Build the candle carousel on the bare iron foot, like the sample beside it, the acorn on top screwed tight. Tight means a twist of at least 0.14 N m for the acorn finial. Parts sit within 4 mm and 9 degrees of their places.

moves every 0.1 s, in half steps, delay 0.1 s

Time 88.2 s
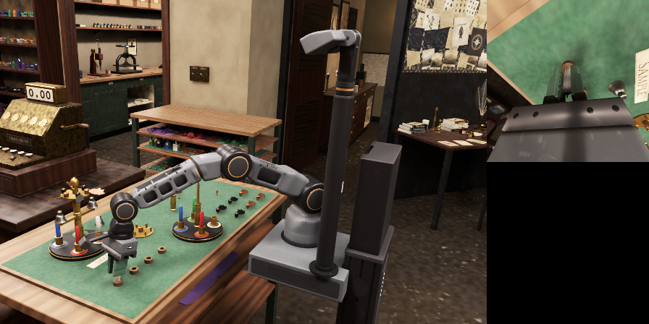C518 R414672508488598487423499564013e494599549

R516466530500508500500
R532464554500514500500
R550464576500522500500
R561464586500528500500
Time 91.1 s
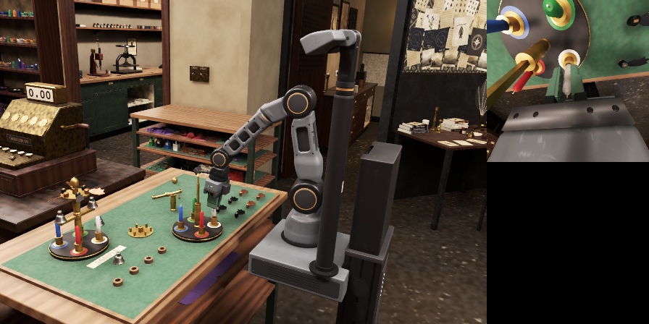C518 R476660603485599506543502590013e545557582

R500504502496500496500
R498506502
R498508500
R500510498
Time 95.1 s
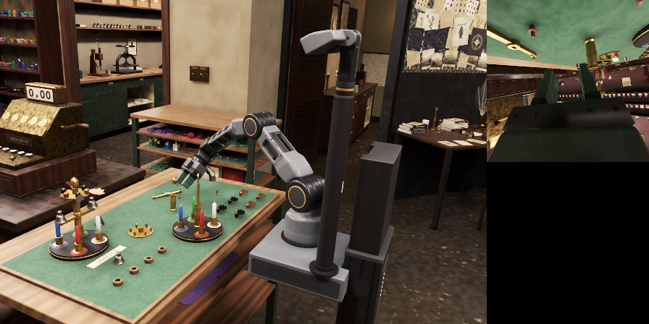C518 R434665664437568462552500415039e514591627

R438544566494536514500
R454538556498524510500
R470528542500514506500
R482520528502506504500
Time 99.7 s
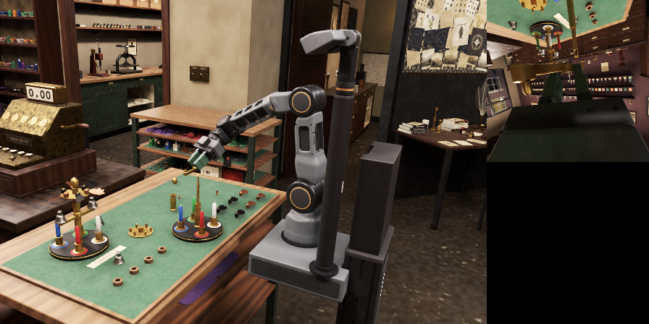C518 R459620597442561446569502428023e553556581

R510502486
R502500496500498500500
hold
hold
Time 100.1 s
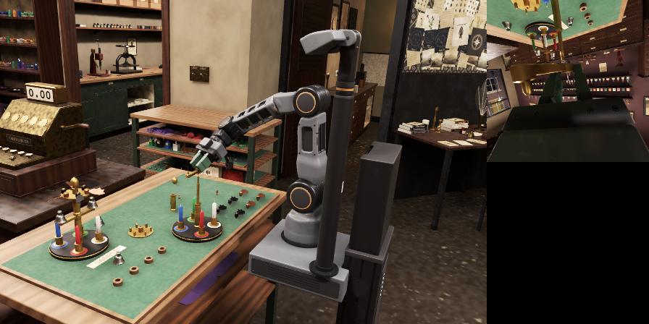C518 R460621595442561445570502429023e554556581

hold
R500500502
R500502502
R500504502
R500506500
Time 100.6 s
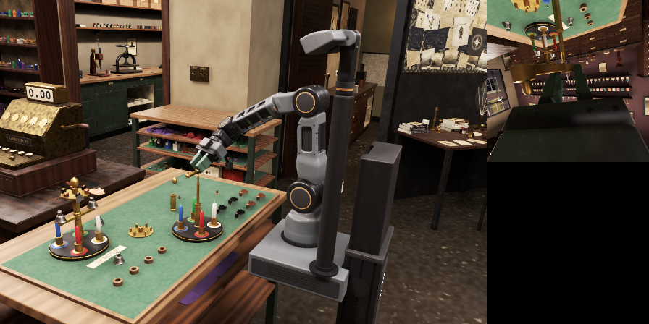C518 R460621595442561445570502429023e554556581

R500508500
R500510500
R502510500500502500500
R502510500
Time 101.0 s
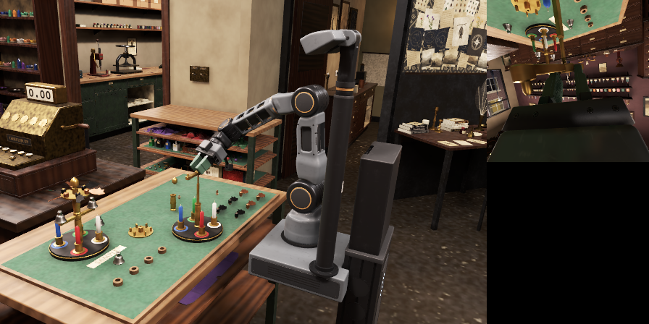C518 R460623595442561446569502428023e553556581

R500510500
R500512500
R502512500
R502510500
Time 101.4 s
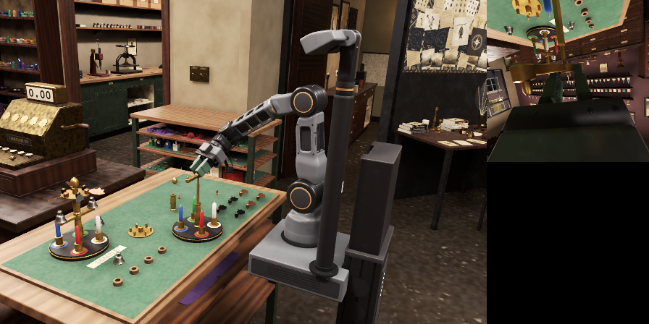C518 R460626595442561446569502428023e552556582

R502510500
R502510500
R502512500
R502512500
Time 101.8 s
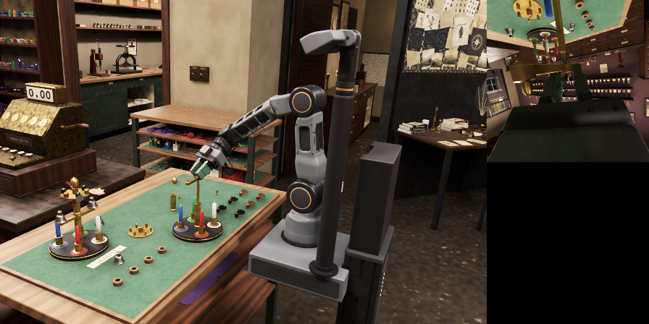C518 R460628595442561446569502428023e551556582

R502510500
R500510500
R500510498
R500510500
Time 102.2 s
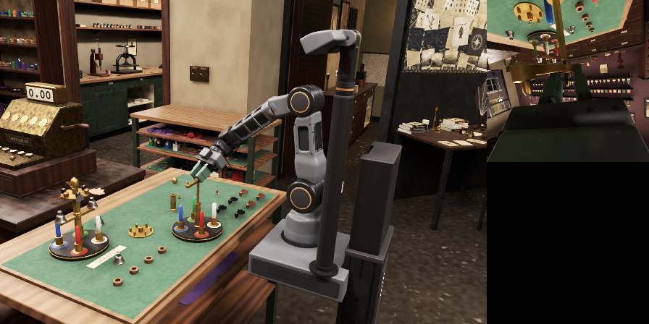C518 R460631595442561446569502428023e550556583

R502510500
R502512500
R502510500
hold
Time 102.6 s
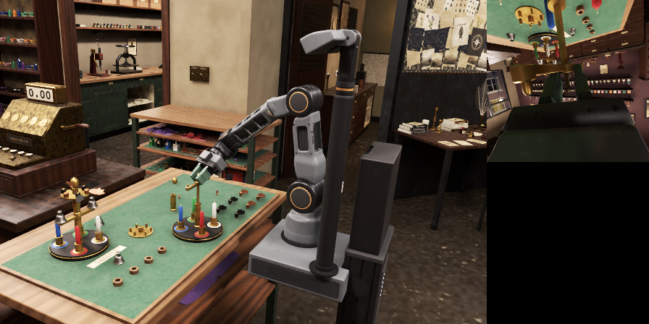C518 R460633595442561446569502428023e549556584

hold
hold
R500512498
R500528498
R500548498
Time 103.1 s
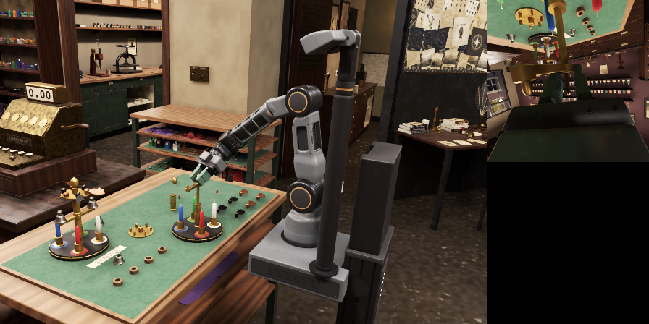C518 R460635595442561446569502428023e547557585

R500560498
R500562498
R500554498
R500536498
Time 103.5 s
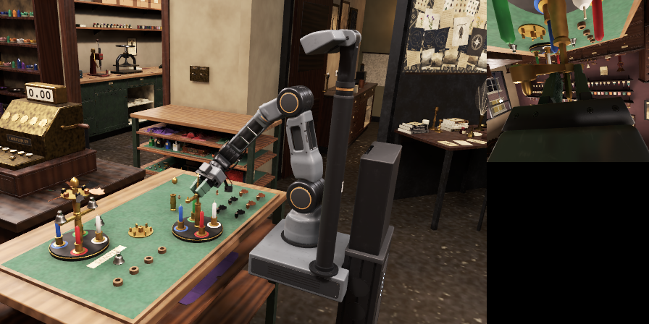C518 R460647595442561446569502428023e540559590

R500518498
R500506498
R500502498
hold
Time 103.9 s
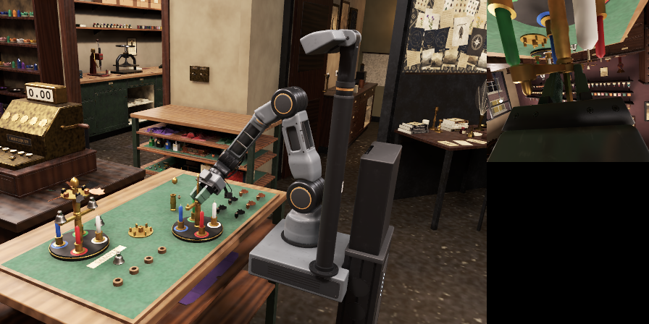C518 R460651595442561446569502428023e538559591

hold
R500500498500500500510
hold
hold
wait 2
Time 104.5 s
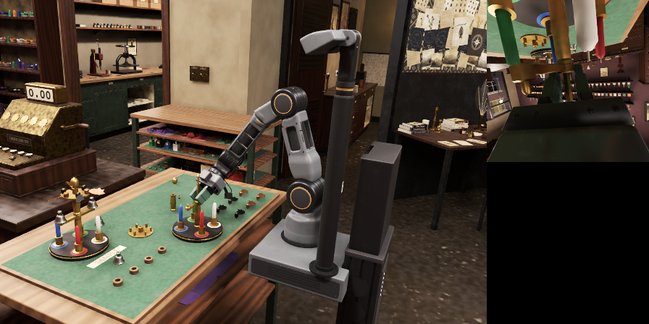C518 R460651595442561446569502428033e538559591

hold
R502498502
R506492508
R514482516
R524472530502496498500
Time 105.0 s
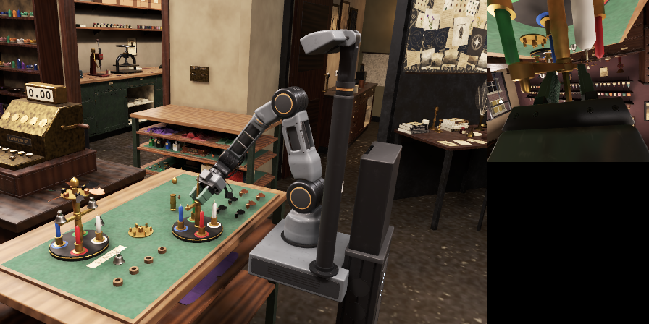C518 R461650596442561446569502428033e540559590

R530468542506490496508
R524474560516474488500
R516484574526458478500
R499502578534450474500
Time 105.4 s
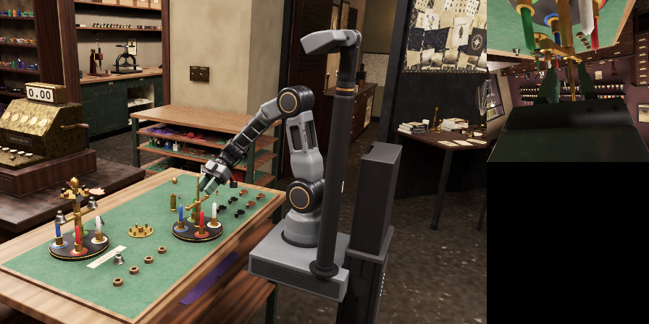C518 R467644607454569444579503438033e541559593

R480514572540444476500
R462524566544442482500
R448530562546442486500
R436534556546442492500
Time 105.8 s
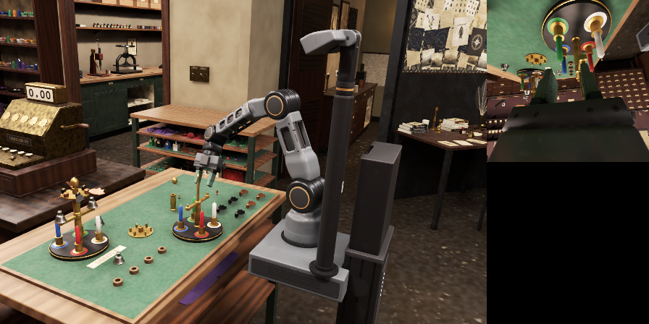C518 R462647622487589457597502476041e527565600

R426538552546444498500
R418542549544448502500
R416542541538454504500
R424540532530464506500
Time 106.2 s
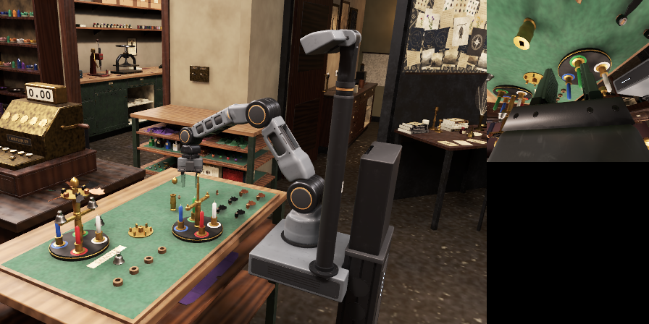C518 R446655634501599486599501516041e512575603

R436534524520476506500
R454526518512486504500
R468518512506492504500
R484510506
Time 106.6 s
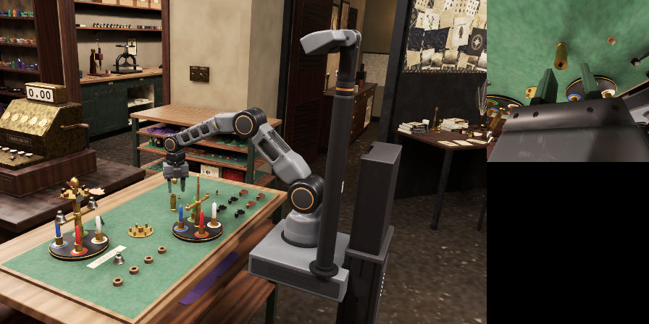C518 R434662639500600500595500532041e505582604

hold
hold
R500500498
hold
hold
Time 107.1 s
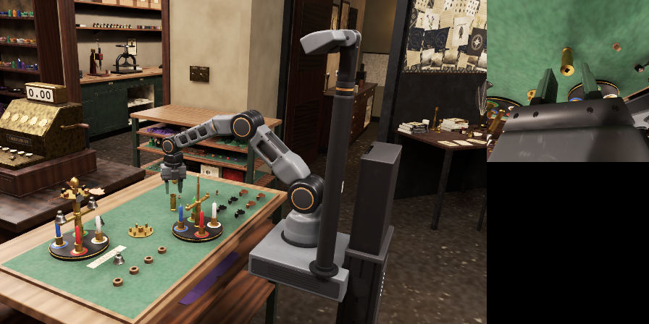C518 R433662639499600500595501532041e504583604

R500506500
R500514500
R498522500
R498526500
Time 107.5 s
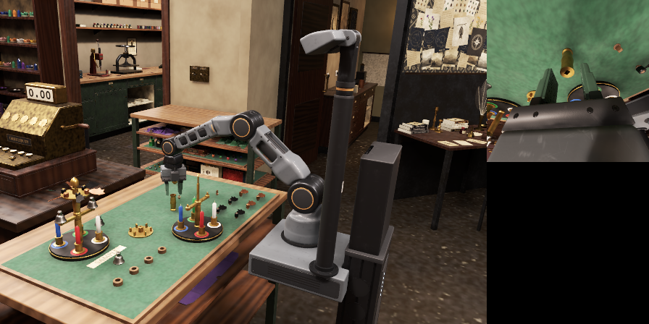C518 R433665639499600500595501532041e504584605

R500524500
R500522500500500500460
R500514500
R500506500
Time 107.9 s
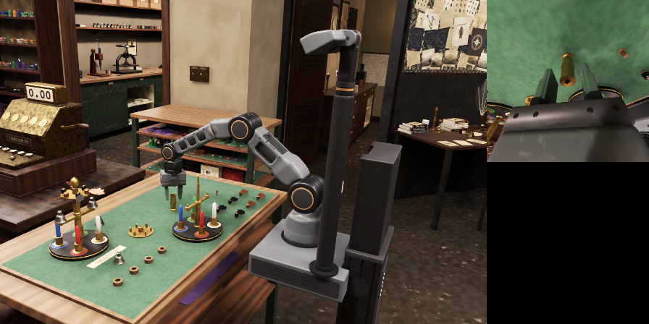C518 R433670639499600500595501532041e502585605

hold
hold
hold
hold
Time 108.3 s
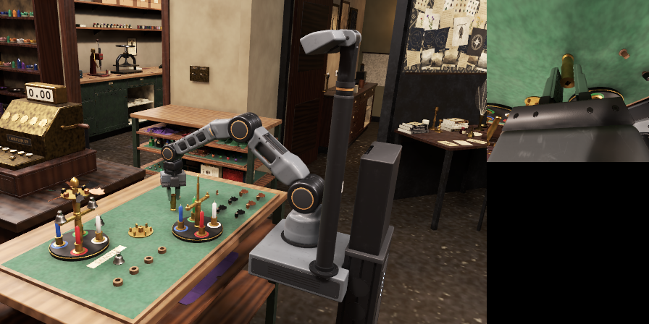C518 R433670639499600500595501532022e502585605

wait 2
R500486500
R502470498
R506454492
R512442482
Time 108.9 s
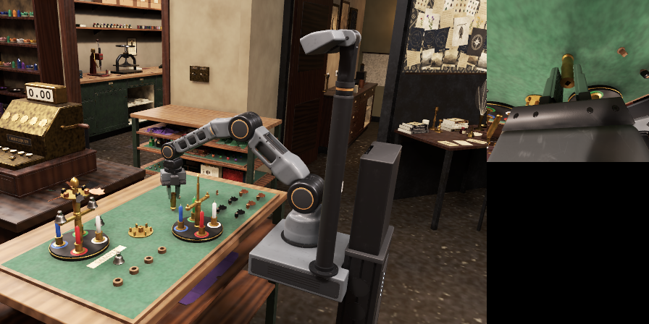C518 R433666639499600500595501532021e504583604

R520428466
R530416452
R536410446
R536412444
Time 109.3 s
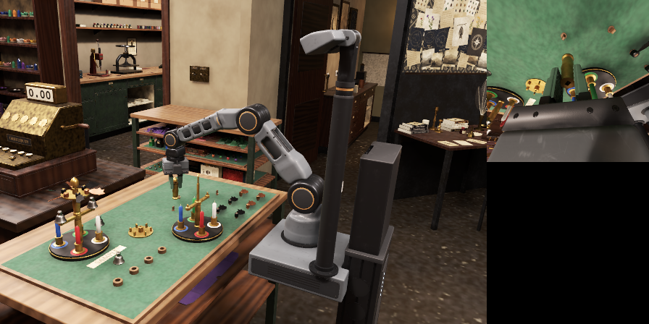C518 R438650631498600500595501532021e514572597

R538414442
R540414440
R540414440
R542418440
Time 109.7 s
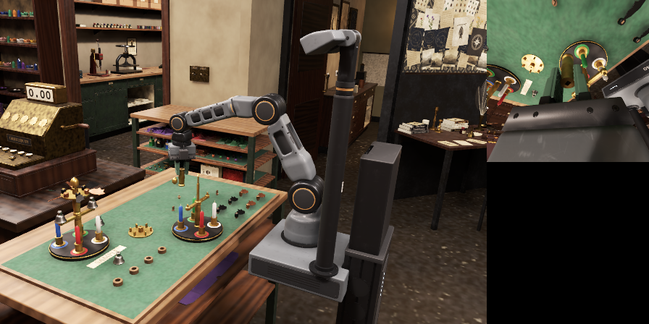C518 R446631618498600500595501533021e527563589

R546422438
R548426438
R546444442
R542466450500500498500
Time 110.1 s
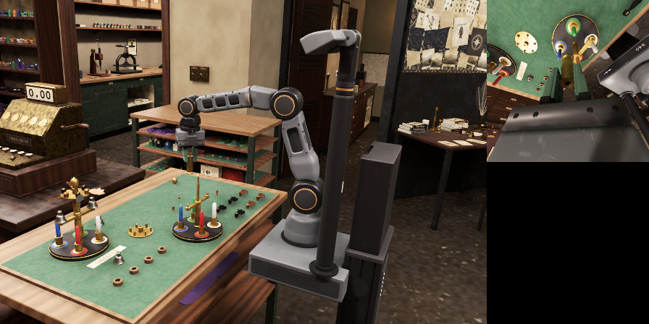C518 R456615604498600500595502533021e540558583

R534486464
R524498476
R510502488
R502500496
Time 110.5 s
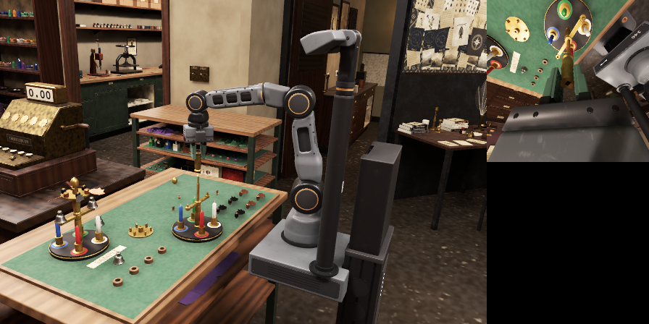C518 R463612597499600500595501533021e546556581

hold
hold
R500500500
R500502500
R502504500498500500500
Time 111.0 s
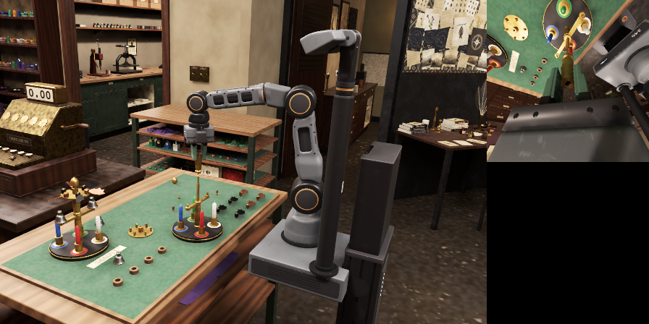C518 R463613597499600500595501533021e546556581

R502504500
R500506500
R500508500
R500510500
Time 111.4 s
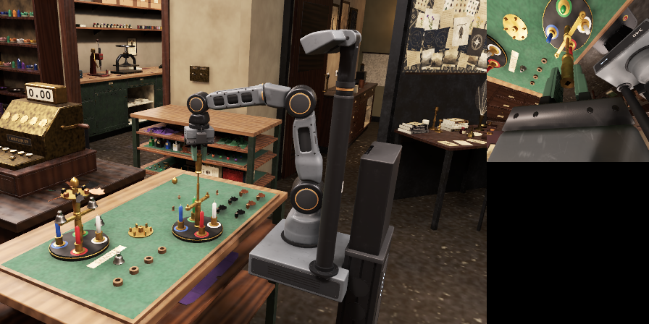C518 R463614597499600499595501532021e546556581

R500510500
R500512500
R500510500
R502510500
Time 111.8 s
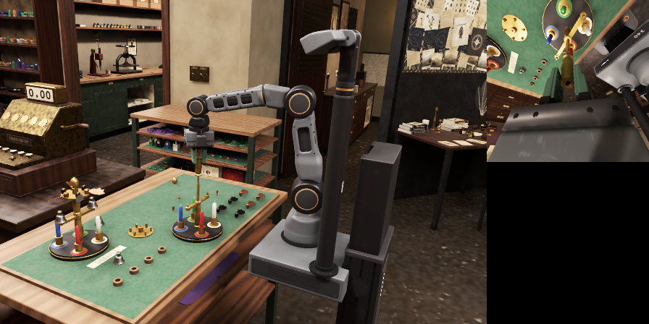C518 R463617597499600499595501533021e545557581

R502510500
R500510500
R500510500
R500510500
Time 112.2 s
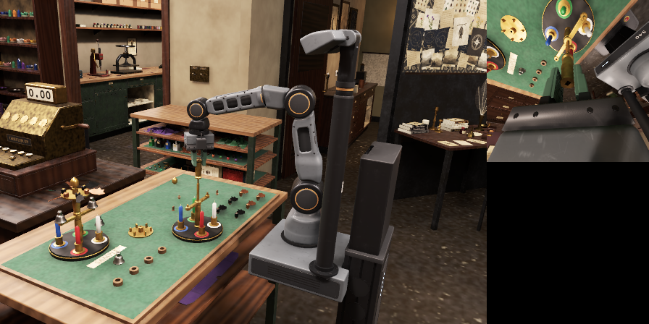C518 R463619597499600499595501532021e545557581

R502510500
R502510500
R500510500
R500510500
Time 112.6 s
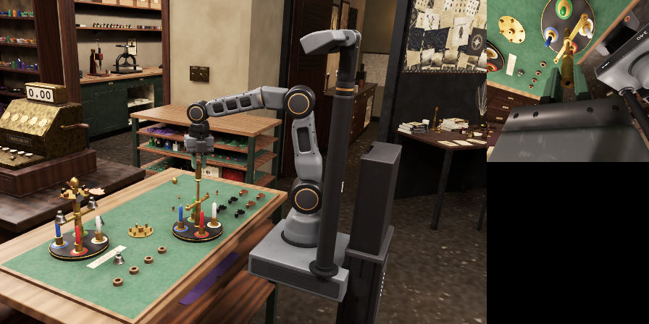C518 R463621597499600499595501532021e545557581

R500510500
R502510500
R502510500
R502510500
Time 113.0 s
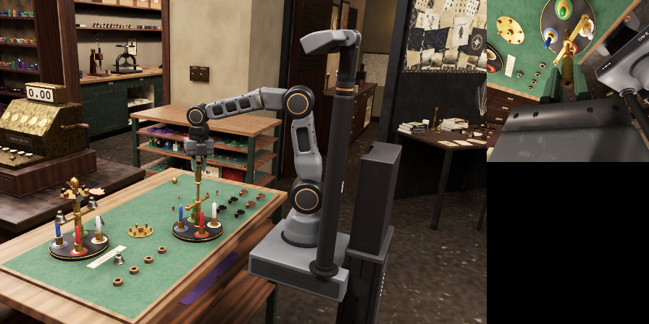C518 R463624597499600499595501532021e544557581

hold
R500502500
hold
hold
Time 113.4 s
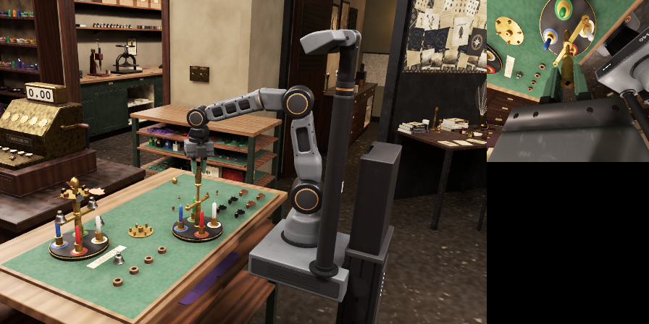C518 R463625597499600499595501532021e544557581

R500510500
R500524500
R500540500
R500550500
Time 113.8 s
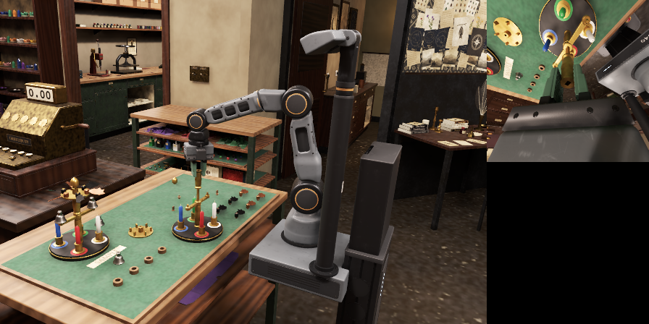C518 R463631597499600499595501532021e542557581

R500548500
R502540500
R502528500
R502514500
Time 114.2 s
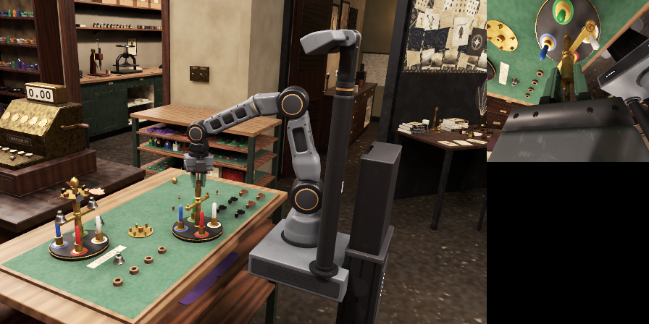C518 R463640597499600499595501532021e540558582

R502504500
hold
hold
R502500500500500500513
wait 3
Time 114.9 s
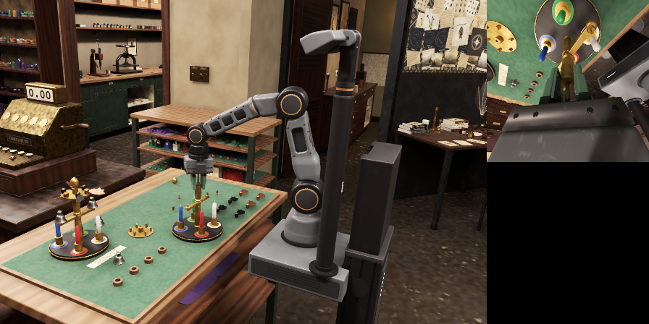C518 R463640597499600499595501532024e539558582

hold
R500500500
R498494500
R498480500
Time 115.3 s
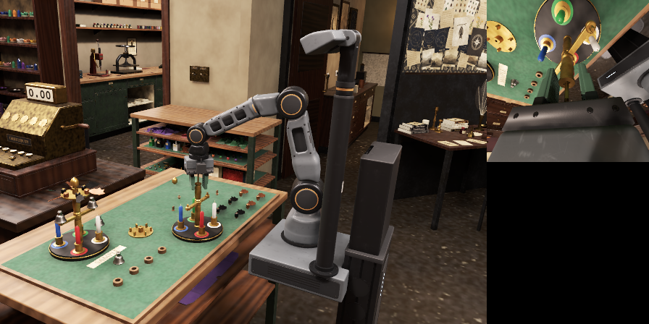C518 R463640597499600499595501532034e540558582

R498462500500498500500
R500444498
R504436488502488500497
R510434472502470502500
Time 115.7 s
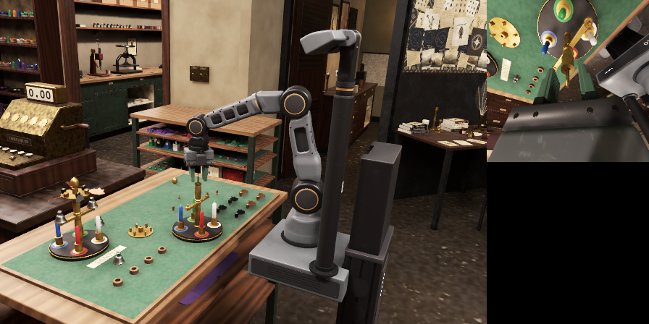C518 R463629596499600500593501536034e544557581

R508454454504450502500
R498482442506436504500
R480510438506428504500
R464528438504426504500
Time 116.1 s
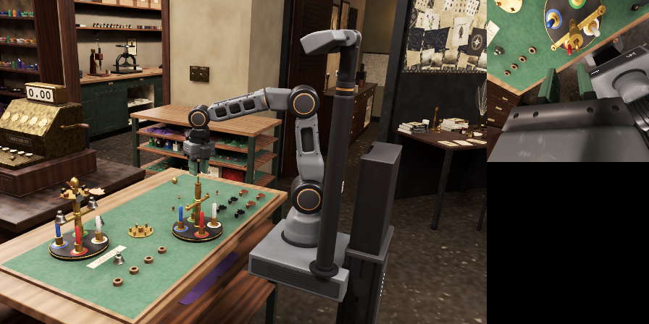C518 R462624584496600503568501574031e547556579

R450542438502426506500
R440550440502430506500
R434554444502434506500
R430554448500440506500
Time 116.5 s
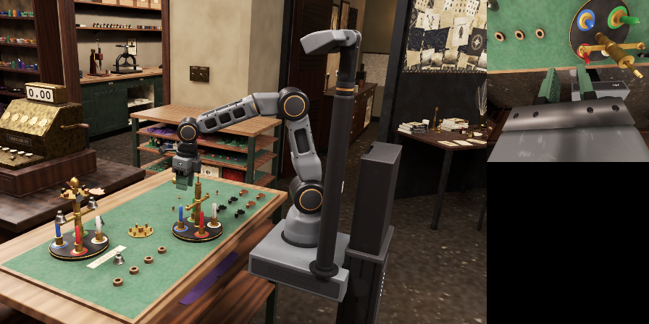C518 R450634571490600502521500598031e535559576

R426556450500444506500
R424556454500450506500
R424556454498454506500
R426556456498456506500
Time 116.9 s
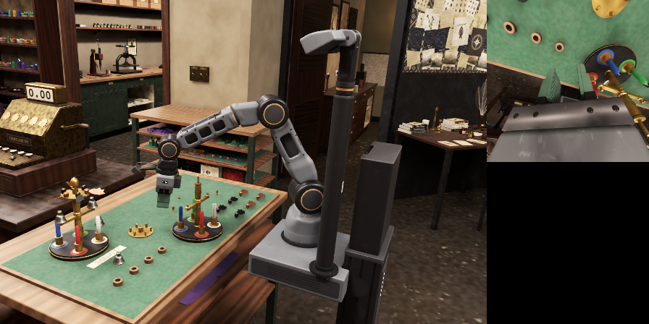C518 R433646561487599498481500598031e518566573

R426558456498460506500
R426558454498464504500
R430558454498468504500
R432560452498472504500
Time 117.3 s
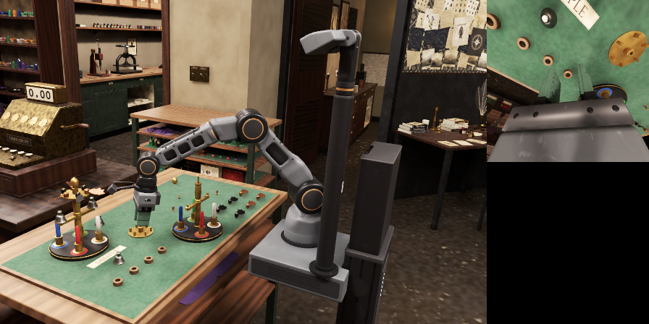C518 R418658551486599493454500589031e503579568

R440556452498478504500
R452550454498484502500
R468538462498492502500
R482528472
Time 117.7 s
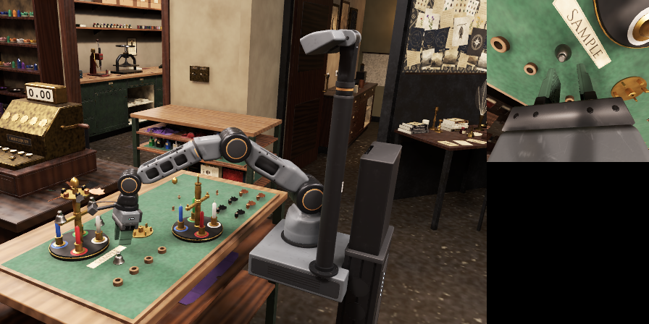C518 R407669541485598490443500582031e493593563

R490516484500500502500
R496506494
hold
R500500500
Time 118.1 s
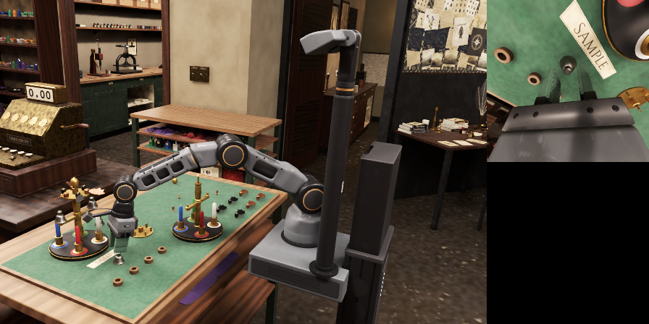C518 R406671539485598490443499582031e492595562

hold
R500502500
R500506500
R498512498
R498516498
R498518498
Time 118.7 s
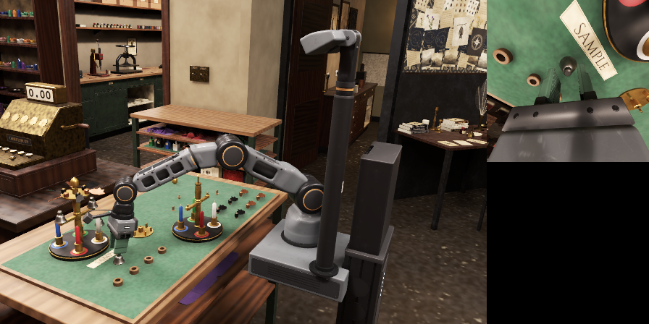C518 R406673538485598490443499582031e491596562

R498516498
R498512498500500500469
R498506500
hold
